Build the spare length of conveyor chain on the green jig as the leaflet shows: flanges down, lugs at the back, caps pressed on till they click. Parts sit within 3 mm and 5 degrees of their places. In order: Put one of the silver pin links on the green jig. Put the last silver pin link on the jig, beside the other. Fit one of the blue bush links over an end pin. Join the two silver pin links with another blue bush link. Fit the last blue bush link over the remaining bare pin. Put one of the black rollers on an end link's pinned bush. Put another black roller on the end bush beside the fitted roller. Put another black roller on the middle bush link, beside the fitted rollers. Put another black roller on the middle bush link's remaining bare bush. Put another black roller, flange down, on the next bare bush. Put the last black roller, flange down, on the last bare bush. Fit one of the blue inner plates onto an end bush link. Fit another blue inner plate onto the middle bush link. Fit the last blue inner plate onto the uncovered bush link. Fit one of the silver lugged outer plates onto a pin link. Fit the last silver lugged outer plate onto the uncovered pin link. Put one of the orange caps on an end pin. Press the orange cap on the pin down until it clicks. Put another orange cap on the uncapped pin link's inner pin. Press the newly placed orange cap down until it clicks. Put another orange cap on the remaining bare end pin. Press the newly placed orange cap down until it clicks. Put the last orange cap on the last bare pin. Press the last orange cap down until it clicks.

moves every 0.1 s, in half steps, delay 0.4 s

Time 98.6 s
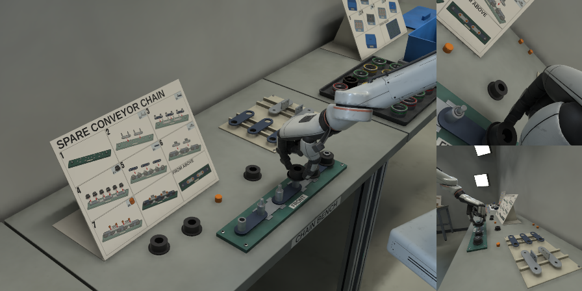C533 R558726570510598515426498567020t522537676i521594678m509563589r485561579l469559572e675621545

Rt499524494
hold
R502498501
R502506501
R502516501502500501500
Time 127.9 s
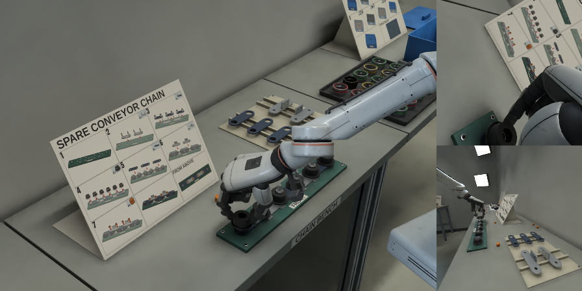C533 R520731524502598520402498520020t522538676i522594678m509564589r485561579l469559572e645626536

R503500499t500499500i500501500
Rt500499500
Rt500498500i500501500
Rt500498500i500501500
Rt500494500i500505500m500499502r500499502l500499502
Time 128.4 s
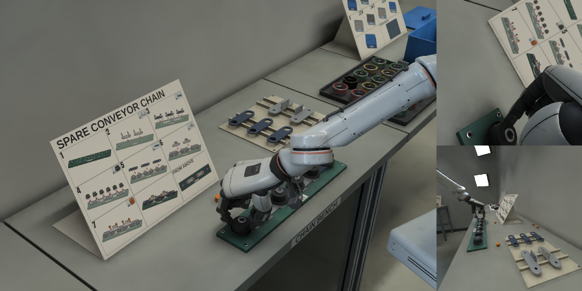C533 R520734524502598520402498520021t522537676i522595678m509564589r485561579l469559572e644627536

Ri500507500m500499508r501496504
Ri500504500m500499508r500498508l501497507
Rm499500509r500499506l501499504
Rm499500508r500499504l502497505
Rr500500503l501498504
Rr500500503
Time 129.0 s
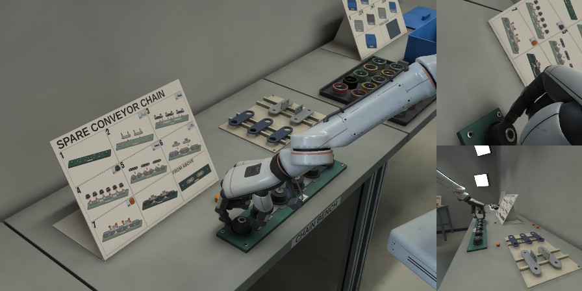C533 R520735524502598520402498520031t522531676i522603678m509562595r486558583l468558574e644627536

Ri499500500m500500502r500500503l500500502
Rr500500503l501501502
R502494501r500500503l500501502
R502476501t500501500i500499500
R503454507498502499500l500500501
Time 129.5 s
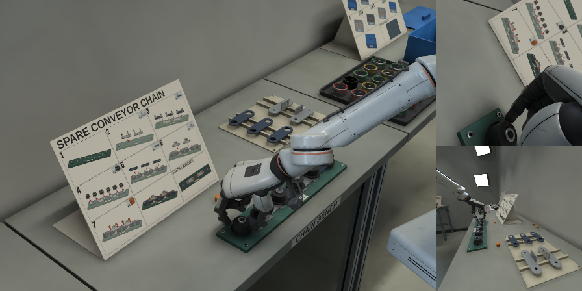C533 R520735524502598520402498520031t521530676i522603678m509562605r486557591l470555582e644627536

R503438528498504499500
R503434553500508500500
R504446577500510500500
R504464594498510499500
R503478603498510499500
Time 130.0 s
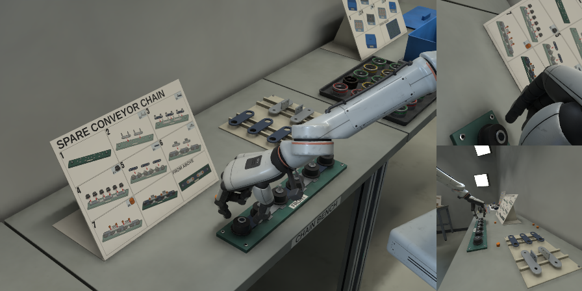C533 R521726526502598519402498522031t522531676i522603678m509562605r486557594l470555584e647626537

R502486608500510500500
R504492609502510501500
R505496604502510501500
R505498607503512499500
R505502604501512498500
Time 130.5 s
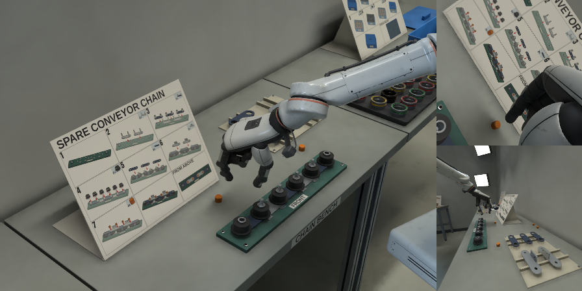C533 R521717552504598518405499531030t522531676i522603678m509562605r486557594l470555584e652624543

R503504606500510500500
R503504606502510501500
R503506606502510501500
R505506604502510501500
R505508604502510501500
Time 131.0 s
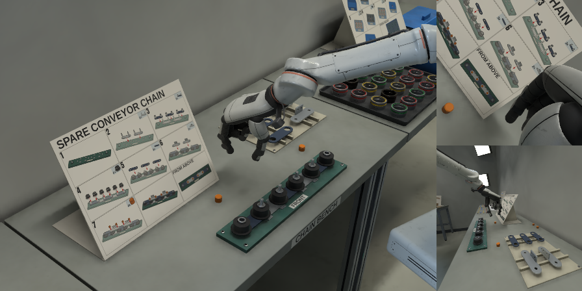C533 R522717581507598516408500540030t522531676i522603678m509562605r486557594l470555584e650624548

R503508606502510501500
R505510604503510499500
R505510604503510499500
R505512604502510501500
R505512604502512501500
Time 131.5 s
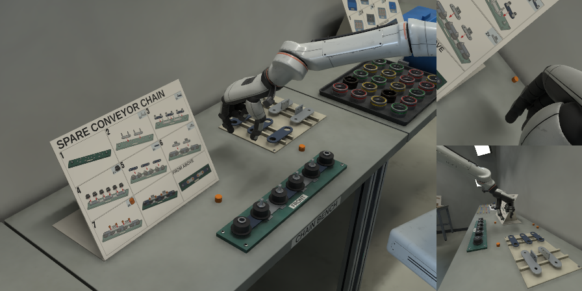C533 R523720610508599515413500549030t522531676i522603678m509562605r486557594l470555584e644627556

R506514603502512501500
R504514602503510502500
R503514596503508502500
R504514587502508501500
R503516567502508501500
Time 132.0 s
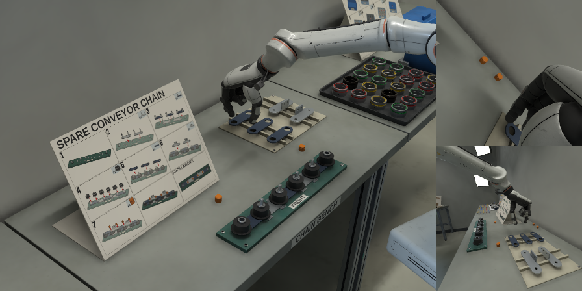C533 R524724639511599513418501557030t522531676i522603678m509562605r486557594l470555584e635633567

R502516547
R502508523503502502500
hold
hold
hold
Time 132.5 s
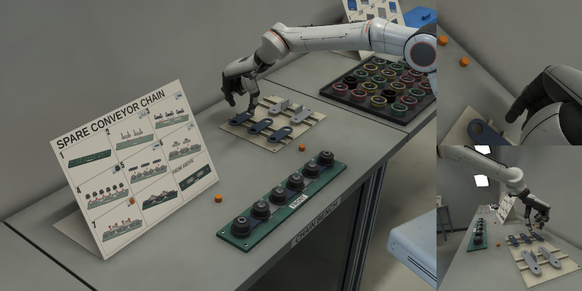C533 R524730661512599512422501563030t522531676i522603678m509562605r486557594l470555584e629641577

hold
hold
hold
hold
hold
R505504496500502500500
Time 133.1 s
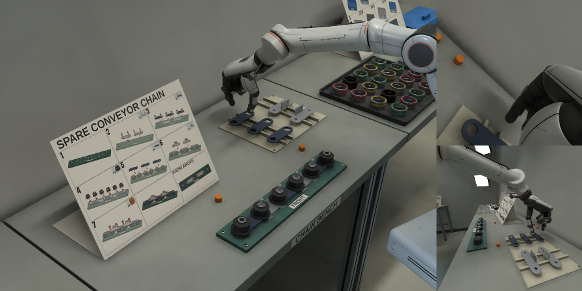C533 R524729661511598514422500563030t522531676i522603678m509562605r486557594l470555584e629641577

R509512494
R508518496
R504520501
R504526501
R504530501
R502526501
R502520501
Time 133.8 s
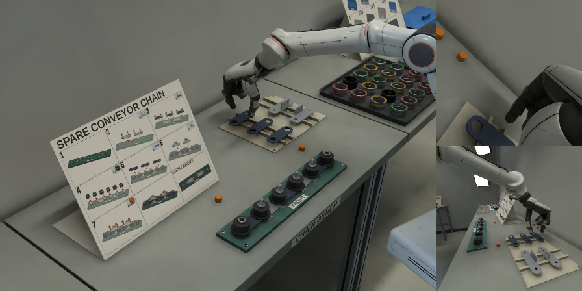C533 R525733660511598513423500564030t522531676i522603678m509562605r486557594l470555584e629641577

R503508499
hold
hold
Rt500502500i500496500
Rt500507500i500491500
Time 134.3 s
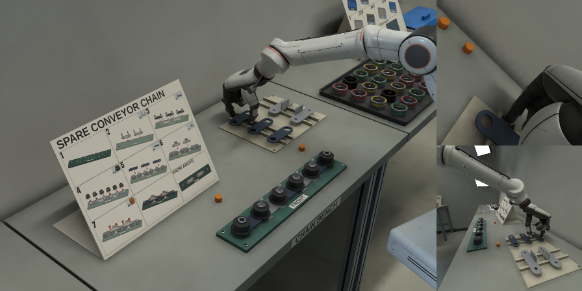C533 R525740661511598513423500564030t522531676i522603678m509562605r486557594l470555584e628642578

Rt500511500i500487500
Rt500510500i500492499
Rt500504500i500497499
Rt500504499i501491498m500500499r500500499l501501499
Rt501512496i502483495m500499495r500500496l501501496
Rt502520494i503477493
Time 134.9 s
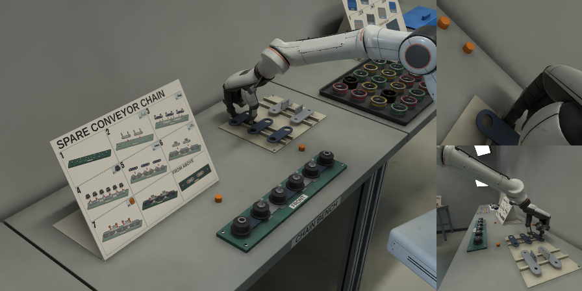C533 R525740661511598514423500564018t522539676i522594679m509562605r486557594l470555584e628642578

Rm500500495r500500496l501501496
Rt502522494m500500495r500500496l501501497
Rr500500496l501501497
Rm500500496r500501496l500501497
Rm500500496r500501496l500500497
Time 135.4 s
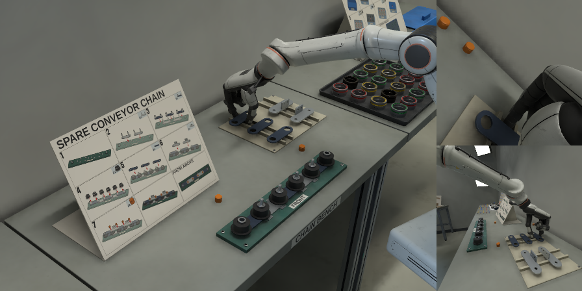C533 R525740661511598513423500564016t522539676i522590677m509561601r486557590l470556581e628642578

R503494499m500500496r500501496l500501497
R503474499m500500496r499501496l500501497
R503452495
R504438469m500502498r499502498l500501498
R502440439
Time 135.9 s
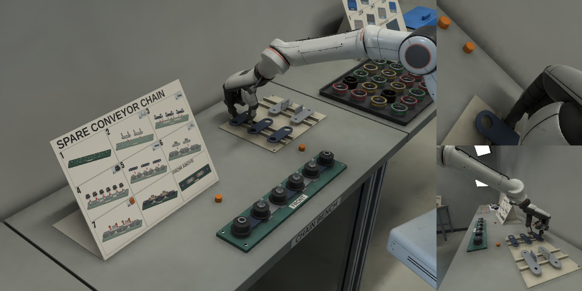C533 R525740661511598513423500564016t522539676i522590678m509562594r486558584l470558576e628642578

R502448415
R504464401
R504474394
R504478390
R503482389
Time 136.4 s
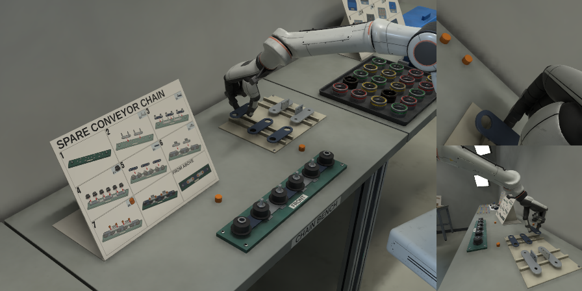C533 R525727652510598514423499564016t522539676i522591678m509563590r486560580l469559572e633635570

R503486391
R503488389
R503488389
R503490389
R503492391
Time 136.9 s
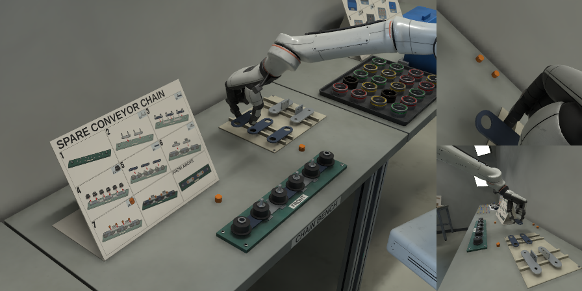C533 R525721623510598515423499564016t522539676i522590677m509563590r486560580l469559572e642628557

R503492391
R503494389
R503496391
R503498391497500498500
R503498389
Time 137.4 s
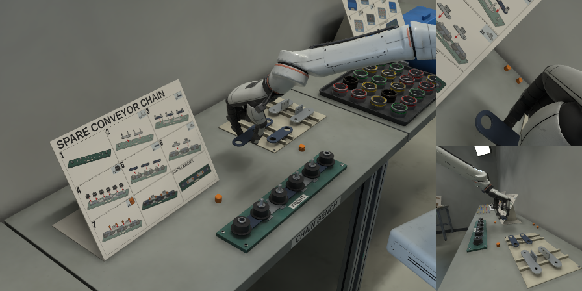C533 R526718593511598515423499564016t522539676i522590677m509563590r486560580l469559572e647625549

R503500391
R502502390
R503506391
R503514399
R503518410
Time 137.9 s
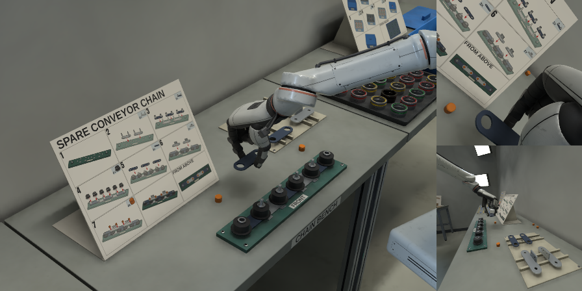C533 R526718563511598515423499564016t522539676i522590677m509563590r486560580l469559572e648625542

R502524436
R501528460
R501518484
hold
hold
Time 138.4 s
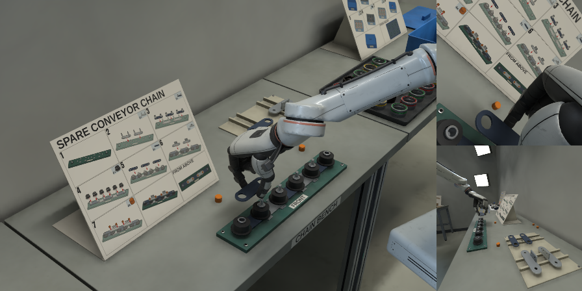C533 R526721536511598515423499564016t522539676i522590677m509563590r486560580l469559572e644627536

hold
hold
hold
hold
R502498501
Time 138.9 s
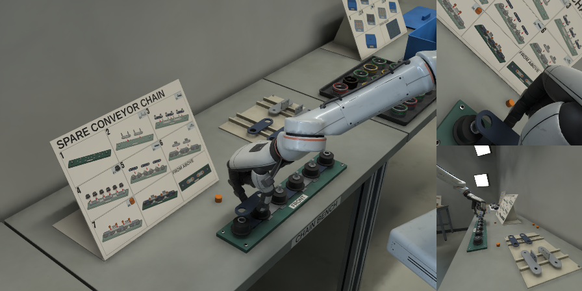C533 R526725532511598514423500564016t522539676i522590677m509563590r486560580l469559572e643627535

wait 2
R503508499
R503516499502500501500
R503520499
R503518499
R502514501
R502510501
R502508501
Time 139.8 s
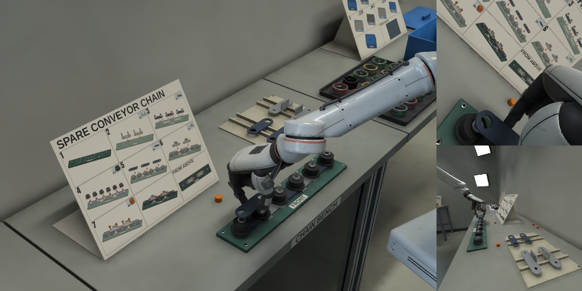C533 R526727532511598515423499564016t522539676i522590677m509563590r486560580l469559572e642628534

R502506501
R502506501
R502506501
hold
R502500501
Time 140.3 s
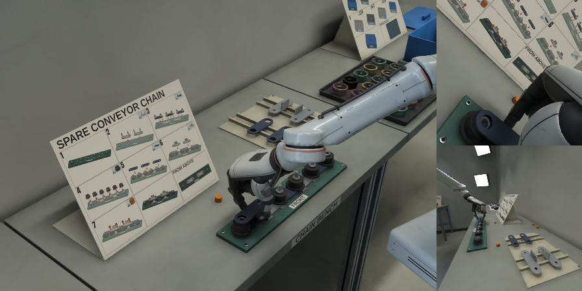C533 R526731532511598515423499564016t522539676i522590677m509563590r486560580l469559572e641628534

hold
hold
Rt501517496i502485496m500500499r500501499
Rt500506499i500495499m500500499
Rt500499500i500501500m500500501r500499500
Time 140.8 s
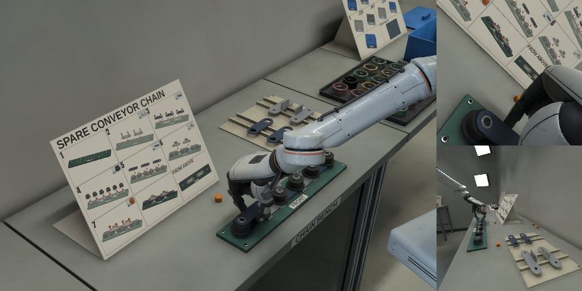C533 R526732532511598515423499564017t521539676i521591678m509563589r486561579l469559572e640628534

Rt500499500m500500501r500499500
Rt500498500i500501500
Rt500498500i500502500
Rt500495500i500506500m500499502r500500502l500499502
Ri500506500m500499507r500499505
Rt500498500m500500508l501497507
Ri500502500m500500509r500498509l501498504
Rm500500503l502497505
Rm499500503r500499506l501498504
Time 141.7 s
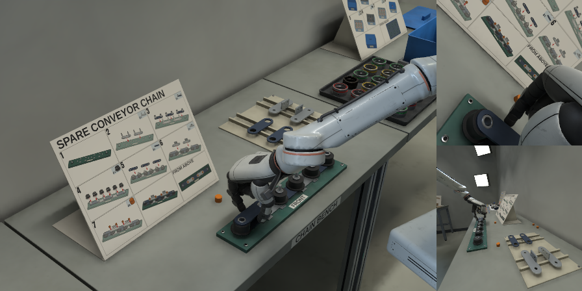C533 R526733532511598515423499564026t521533676i521598678m509562593r486559582l469559574e640628534

Rm499500503r500500503
Rr500500503l500500502
Rm500500503l500500502
R502494501t500498500i500501500m500500503l500501502
R502474501
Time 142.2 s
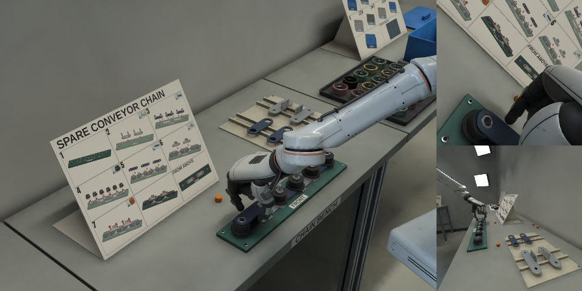C533 R526732532511598515423499564027t521533676i522600678m509562602r486557592l470554582e640628534

R503452507l500501501
R506438531
R510438557
R510450582
R512468597
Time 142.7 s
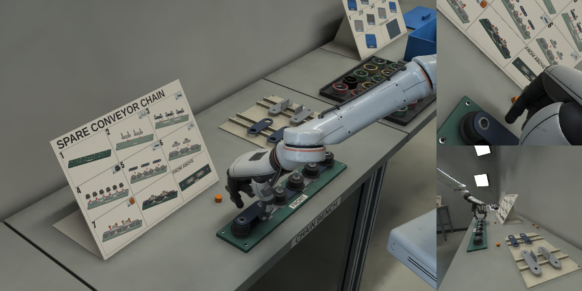C533 R526727533511598515423499564029t521532676i522602678m509562605r486557594l469555584e642628535

R513484605
R512492607
R513496610
R514500608
R515504607
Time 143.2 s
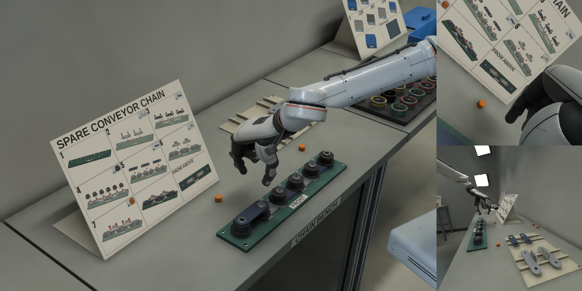C533 R529716555511598514423500564029t521531676i522602678m509562605r486557594l469555584e651624542

R515508607
R512510607502502501500
R512510607
R512512607
R513512605
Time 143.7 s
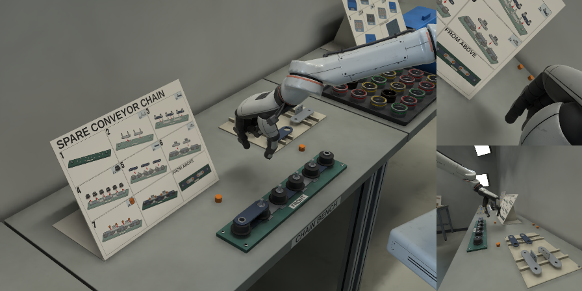C533 R532717585512598513423500564029t521531676i522602678m509562605r486557594l469555584e653623547

R513514605
R513516605
R513516605
R515518604
R512520600
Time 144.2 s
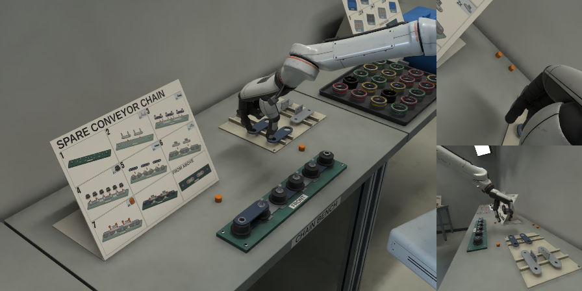C533 R535721614512598513423501564029t521531676i522602678m509562605r486557594l469555584e650625554

R510520589
R509520569
R508516546
R504508522
hold
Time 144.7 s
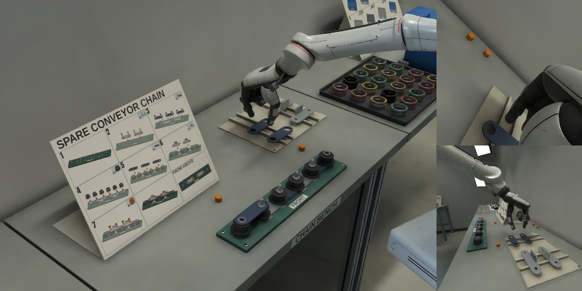C533 R538727642512599512423501564029t521531676i522602678m509562605r486557594l469555584e644629564

R501498498
hold
R503502499
R503512499
R504522501
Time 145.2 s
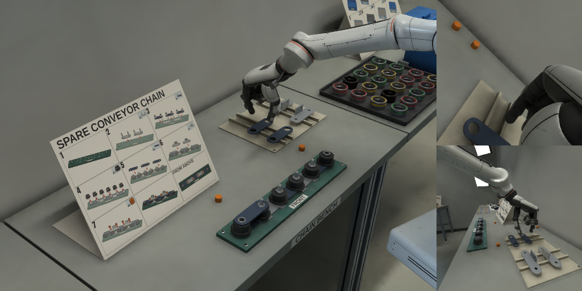C533 R539729648511598513423500564029t521531676i522602678m509562605r486557594l469555584e642630567

R504532501
R504536501500498500500
R504532501
R504522501
R503510499
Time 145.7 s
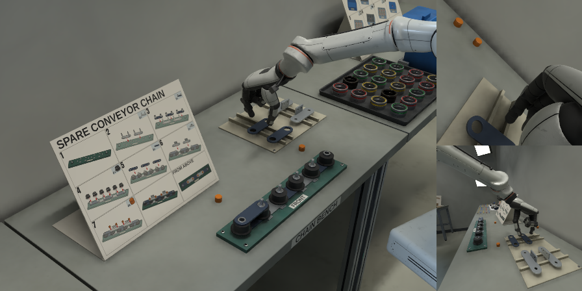C533 R539734649511598513423500564029t521531676i522602678m509562605r486557594l469555584e641631568

hold
hold
Rt500502500i499498500
Rt500508500i499492500
Rt501512500i500488500
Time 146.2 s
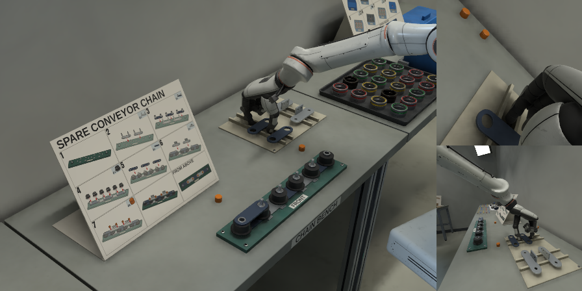C533 R540740649511598513423500564030t521531676i522602678m509562605r486557594l469555584e639632569

Rt501511500i501488500
Rt501503500i501495499r500500499
Rt501510497i501489496m500500496r500501496l501501497
Rt502518494i503481493r500500496l501501496
Rt502520494i503481494m500500495r500500496
Rt502515497i502487497m500500495r500500496l501501497
Rt501509498i500493498r500500496l501501497
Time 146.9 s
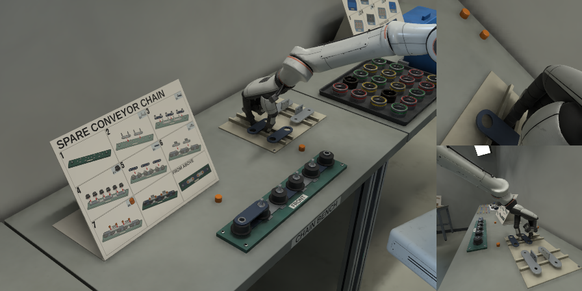C533 R539740649511598514423500564017t521539677i522593678m509562605r486557593l469556584e639632569

Rm500500496r500501496l501501497
Ri500492498m500500496r500501496l500501497
Rm500500496r499501496l500500497
R502494501m500500496r499501496l500501497
R502476501m500500496l500501497
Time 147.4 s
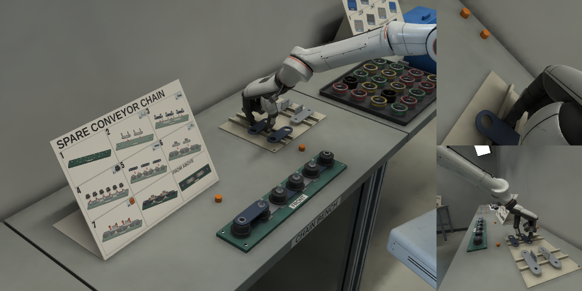C533 R540740649511598513423500564016t521540676i522592678m509562598r486557587l470557578e639632569

R505452496
R508434474t502511498i502489498m500502498r500502498
R510432449t501510498i501490498l500500499
R512444424t501512497i502488497r500502499
R515458406t501514497i502485496
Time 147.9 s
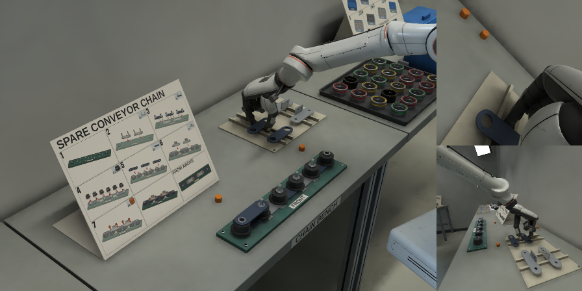C533 R539737649511598513423500564016t521540676i521593678m509562591r486558581l469559573e641631568

R515472399t501516496i503483495
R517478396t501518495i503481494
R519482397t501520494i503479494
R518484394
R517488396497500498500
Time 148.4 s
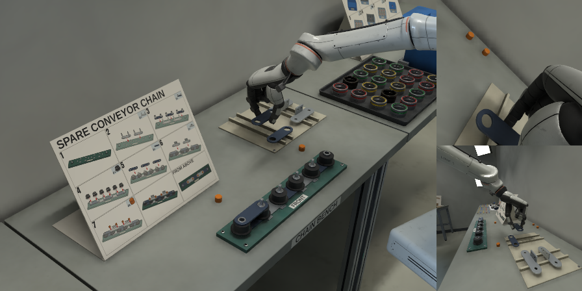C533 R542722631510598514423499564016t522541676i522592678m509564589r486561580l469559572e652624556

R517490396
R517494396
R517498396
R517502393
R517504396
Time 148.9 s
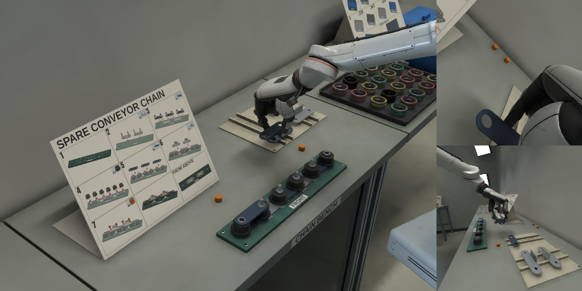C533 R546718600510598515423499564016t521541676i521592678m509564589r486561580l469559572e664621547

R515512402
R514520415
R511528437
R507530464
R504522483
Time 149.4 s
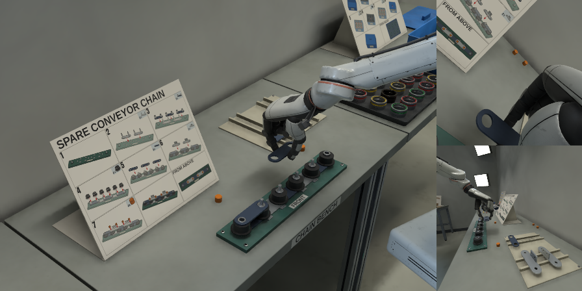C533 R550718574510598515423498564016t521541676i521592678m509564589r486561580l469559572e671621545

hold
hold
hold
R503504499499500502500
R504510501498498503500
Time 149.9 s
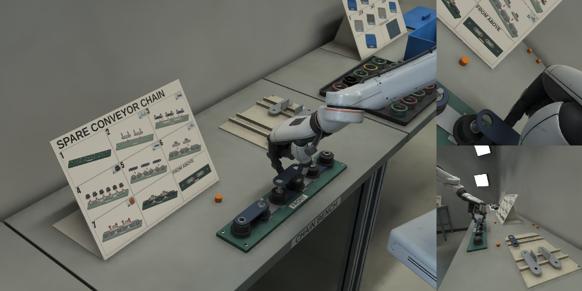C533 R552725562511598514423499564016t521541676i521592678m509564589r486561580l469559572e669621544

R504516501
R503518499
R500516500502502501500
R502512501
R502508501
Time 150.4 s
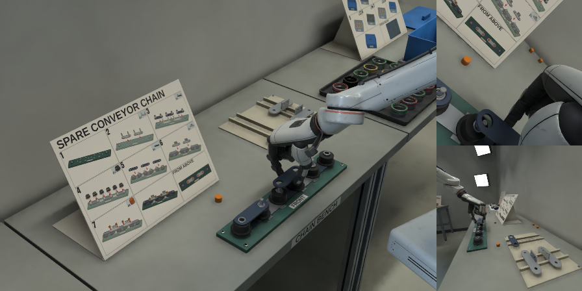C533 R552727562510599513422500563016t521541676i521592678m509564589r486561580l469559572e670621544

R502506501
R502506501
R503506499
hold
R502500501
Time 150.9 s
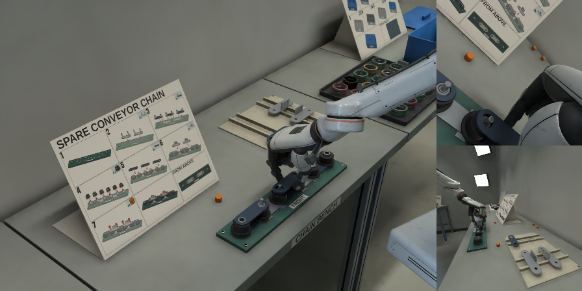C533 R552731562510599514423499564016t521541676i521592678m509564589r486561580l469559572e668621544

hold
hold
Rt501515496i502484496
Rt501505499i501495499
Rt500499500i500501500
Rt500499500i500501500
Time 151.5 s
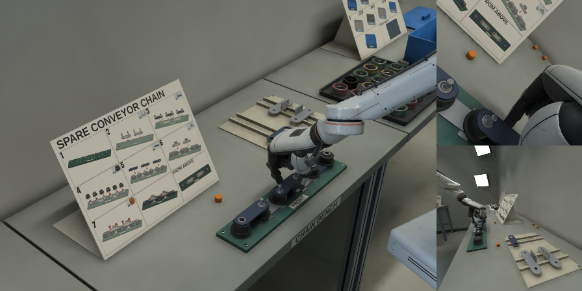C533 R552732562510599514423499564018t521540676i521594678m509564589r486561580l469559572e667621544

Rt500498500i500501500
R502500501t500498500i500502500
Rt500495500i500505500m500499502r500499502l500499502
Rt500495500m500501505r500496505
Rm500497511r500498508l501497507
Ri500501500m500498511r500499506l501499504
Rm500499508r500500503l502497505
Rm500500503r500500503l501498504
Rm500500503
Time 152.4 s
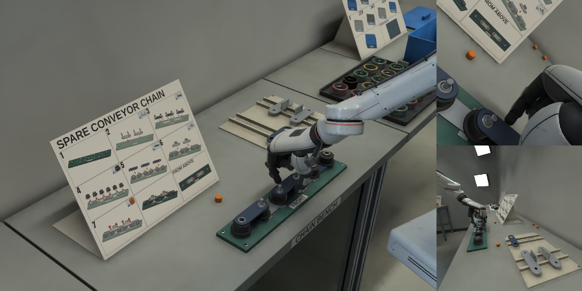C533 R552732562510599514423499564027t521534676i521600678m509563595r486557585l469557576e667621544

Rr500500503l500500502
Rr500500503l500500502
R502494501t501498501i500502500r500500503l500501502
R502476501
R502456504t500498500l501501501
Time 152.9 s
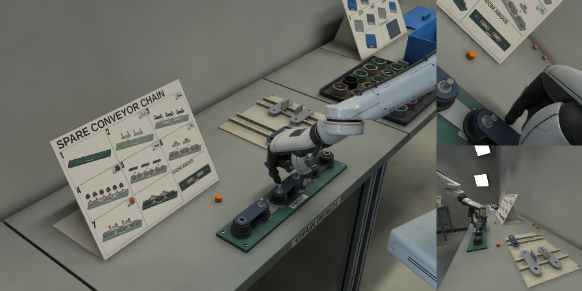C533 R552732562510599514423499564026t521533676i521600678m509561604r486558591l470554582e667621544

R503438521
R504432544
R502444572
R504468592
R502488600
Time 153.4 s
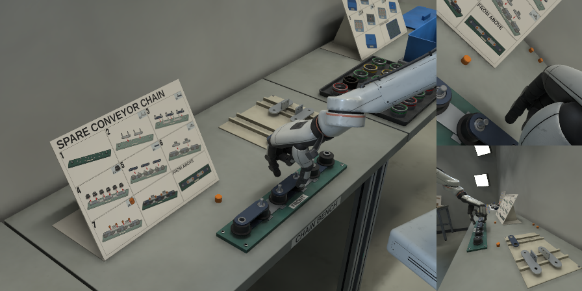C533 R552724564510599514423498564030t521531677i522602678m509562605r486558594l470556584e671621544

R503498603
R503508603
R504512602503502499500
R504518602
R504520602
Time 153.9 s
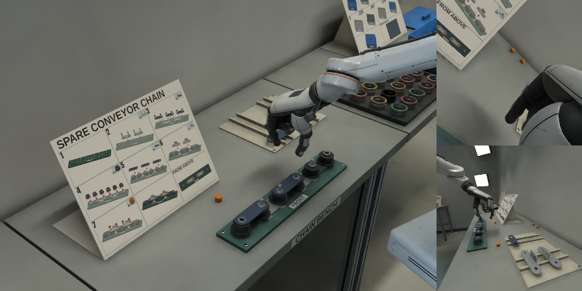C533 R552716588510599513423500563030t521531676i522602678m509562605r486558594l470556584e673621545

R503524599
R503526599
R504528592
R503528582
R503528564
